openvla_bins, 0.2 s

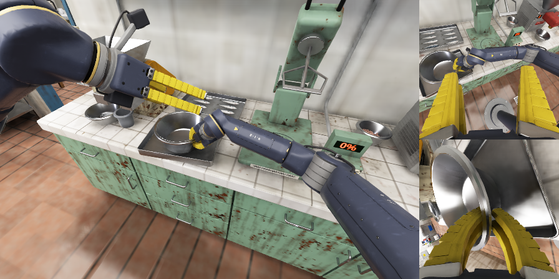R -64 5 829, -40 24 89, 49 87 -2, 4. L -63 -88 402, 63 14 76, 72 27 -64, 110. Camera 611, 0 -74 -67

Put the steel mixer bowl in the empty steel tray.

128 131 131 128 128 128 0 128 128 128 128 128 128 255
